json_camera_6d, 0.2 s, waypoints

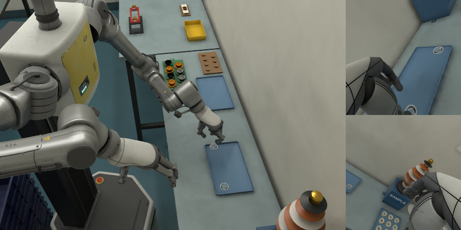R -63 149 811, 8 70 71, 100 -7 -4, 104, tips 9 -10 133, 25 112 135, 7 113 135, -11 113 131. L 153 100 1358, 7 71 70, -87 -30 40, 25, tips 15 -22 122, 17 -79 124, 7 -47 80, -11 -43 71. Base. Camera 1920, -3 -70 -71
{"right": {"position": [-0.063, 0.149, 0.811], "rotation": [-0.018, -0.708, 0.706, 0.997, -0.070, -0.044], "gripper": 0.104, "thumb": [0.009, -0.010, 0.133], "index": [0.025, 0.112, 0.135], "middle": [0.007, 0.113, 0.135], "ring": [-0.011, 0.113, 0.131]}, "left": {"position": [0.153, 0.100, 1.358], "rotation": [-0.494, 0.632, -0.597, -0.867, -0.300, 0.399], "gripper": 0.025, "thumb": [0.015, -0.022, 0.122], "index": [0.017, -0.079, 0.124], "middle": [0.007, -0.047, 0.080], "ring": [-0.011, -0.043, 0.071]}, "base": [0.000, 0.000, 0.000]}

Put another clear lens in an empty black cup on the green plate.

{"right": {"position": [-0.064, 0.148, 0.811], "rotation": [-0.019, -0.708, 0.706, 0.997, -0.070, -0.044], "gripper": 0.104, "thumb": [0.009, -0.010, 0.133], "index": [0.025, 0.112, 0.135], "middle": [0.007, 0.113, 0.135], "ring": [-0.011, 0.113, 0.131]}, "left": {"position": [0.166, 0.142, 1.320], "rotation": [-0.530, 0.614, -0.584, -0.845, -0.322, 0.428], "gripper": 0.025, "thumb": [0.015, -0.022, 0.122], "index": [0.017, -0.079, 0.124], "middle": [0.007, -0.047, 0.080], "ring": [-0.011, -0.043, 0.070]}, "base": [0.000, 0.000, 0.000]}
